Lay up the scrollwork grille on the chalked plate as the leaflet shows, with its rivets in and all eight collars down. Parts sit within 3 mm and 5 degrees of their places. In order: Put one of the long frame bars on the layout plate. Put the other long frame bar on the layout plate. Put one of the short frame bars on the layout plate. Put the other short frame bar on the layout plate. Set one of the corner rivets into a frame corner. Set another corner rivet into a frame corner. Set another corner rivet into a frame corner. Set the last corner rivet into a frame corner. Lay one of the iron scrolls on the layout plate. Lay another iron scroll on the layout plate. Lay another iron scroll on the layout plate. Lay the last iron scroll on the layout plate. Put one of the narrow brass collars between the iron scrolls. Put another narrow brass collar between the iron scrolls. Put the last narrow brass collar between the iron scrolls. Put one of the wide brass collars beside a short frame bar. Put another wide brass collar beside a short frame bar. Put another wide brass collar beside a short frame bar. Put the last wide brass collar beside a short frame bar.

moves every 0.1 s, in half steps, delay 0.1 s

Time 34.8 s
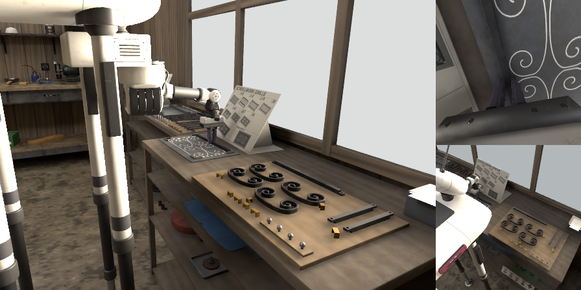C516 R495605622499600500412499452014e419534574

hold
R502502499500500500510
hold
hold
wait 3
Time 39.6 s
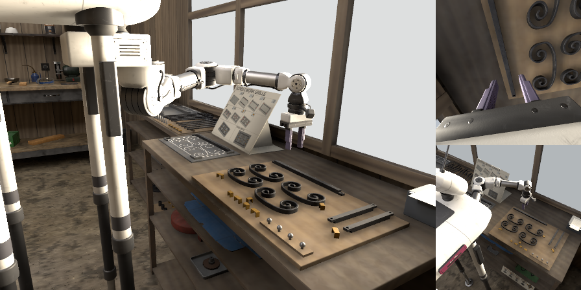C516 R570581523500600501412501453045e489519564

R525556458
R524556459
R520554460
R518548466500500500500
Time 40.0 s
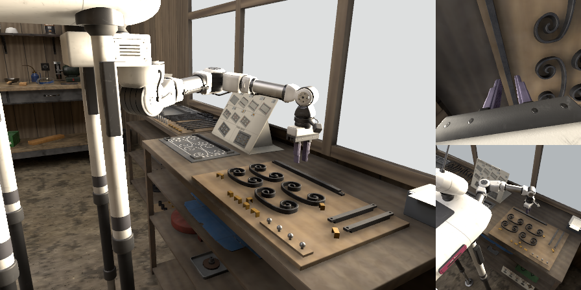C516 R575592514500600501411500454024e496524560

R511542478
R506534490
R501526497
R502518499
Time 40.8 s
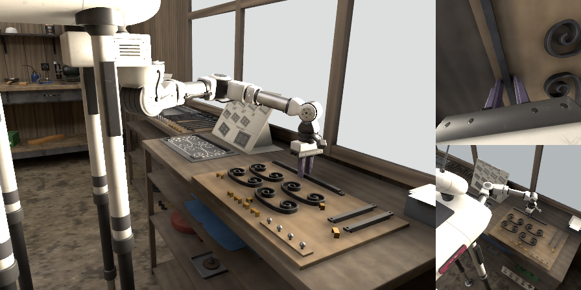C516 R578603510500600501411500454024e501530557

hold
hold
R500500500500500500476
hold
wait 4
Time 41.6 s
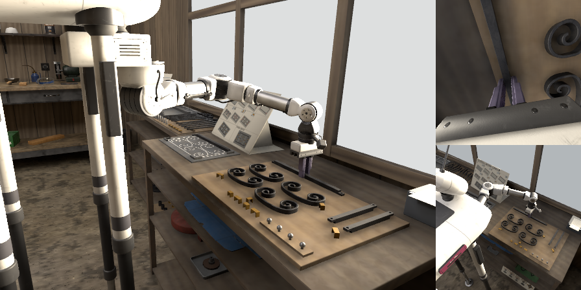C516 R578603510500600501411500454014e501530557

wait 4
R498490501
R498480501
R497460504
R488446508
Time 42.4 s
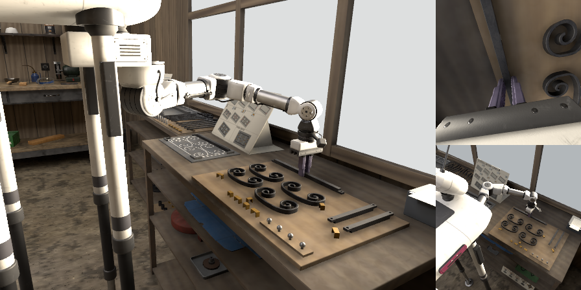C516 R577601510499600501411500454014e501529557

R466446526
R441460544
R423478560
R416490564
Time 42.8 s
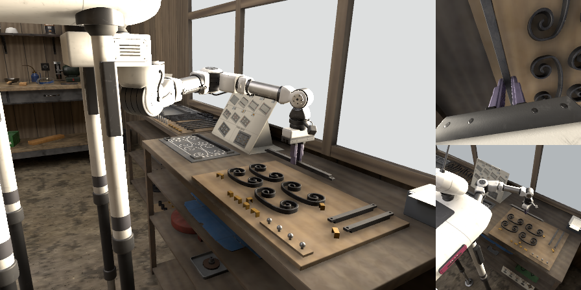C516 R569592517500600501411501454014e493524562

R412496565
R412496565499498503500e402500541
R411496568
R413496567
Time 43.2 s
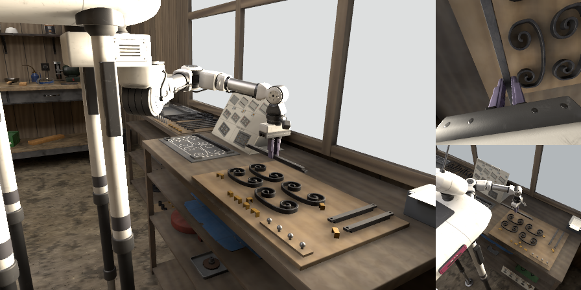C516 R551592531499600501411500454014e474522572

R413496567
R413498567
R413498567
R413496567
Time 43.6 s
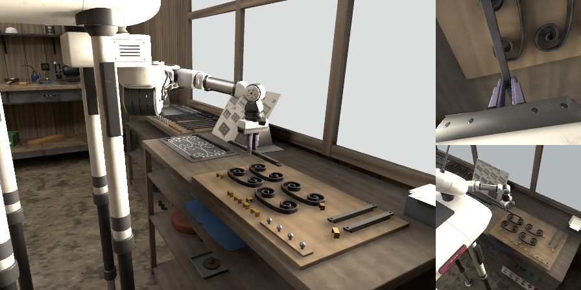C516 R532592545499600501411500454014e451521577

R414496565
R414496565500498500500
R415496566
R413496567
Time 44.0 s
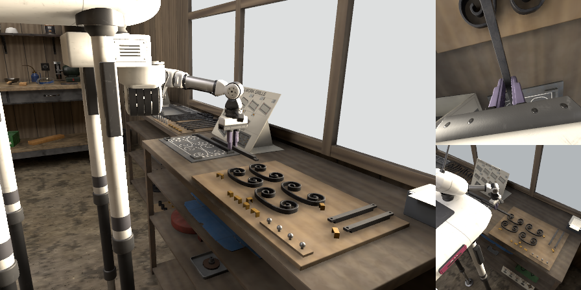C516 R514592559499600501412500453014e428520576

R413498567
R413498567
R413496567503498501500
R413496567
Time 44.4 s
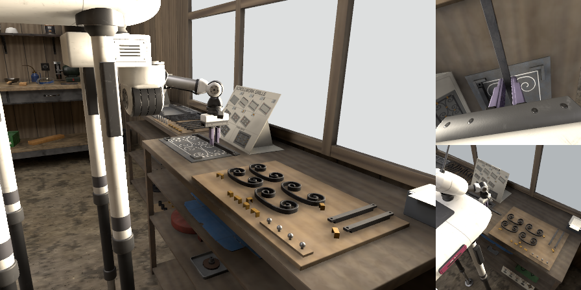C516 R496592573499600500412499453014e408520570

R413496567
R413498567e438506462
R415498566
R415500566
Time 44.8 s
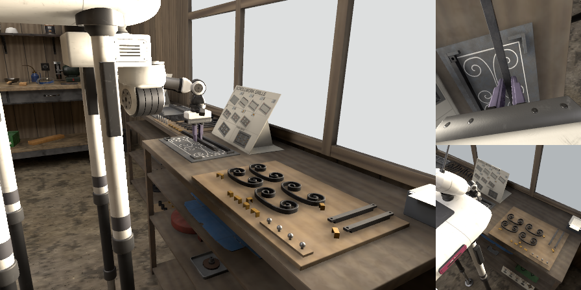C516 R477592587499600501412499453014e393520561

R421506561
R429514554
R449526540501498502500
R466532526
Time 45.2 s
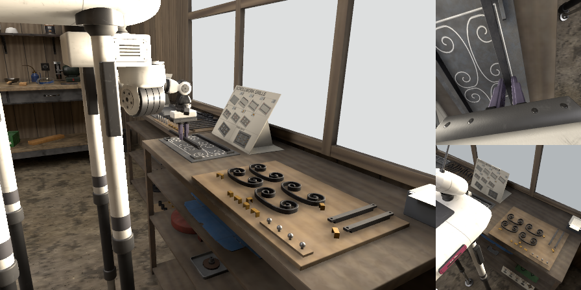C516 R461594600499600501412499452014e384522555

R486528512
R496516505
R499508498
hold
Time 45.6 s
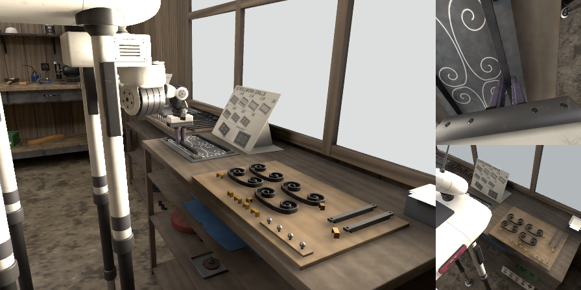C516 R458600602498600501412499452014e383525554

hold
hold
hold
R500498500
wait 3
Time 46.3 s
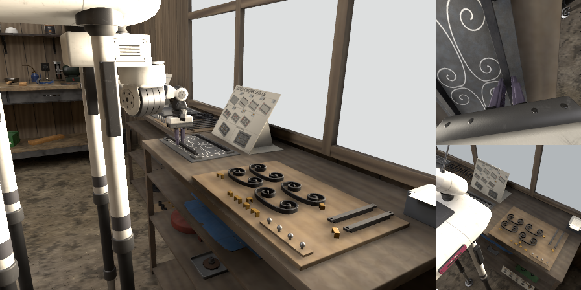C516 R458600602498600501412499452014e383525554

R506500499496500497500
R508504498494500496500
R506508499
R503510501
R497506504
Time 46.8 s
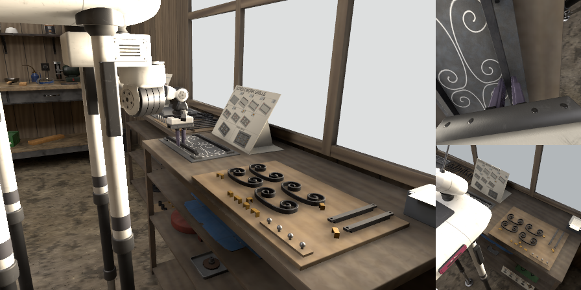C516 R459602602500600498412499452014e383527555

R495502507
R494500505503500501500
R494504505504500503500
R494504501
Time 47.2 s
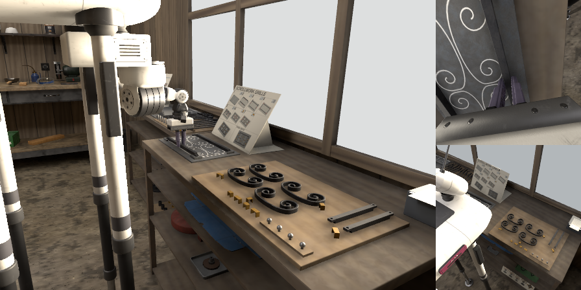C516 R459603602500600498412499452014e384527555

R492500497503500501500
R492500497
hold
R496502500501500502500
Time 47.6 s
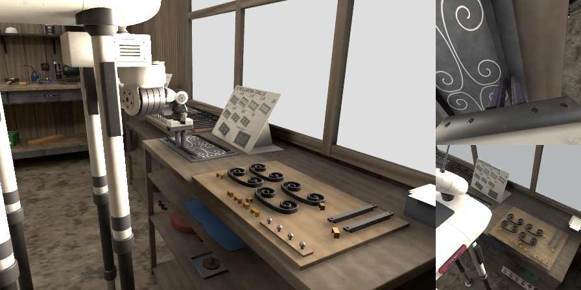C516 R458604602499600500412500452014e383527554

R498504501
hold
hold
R498504501500500500510
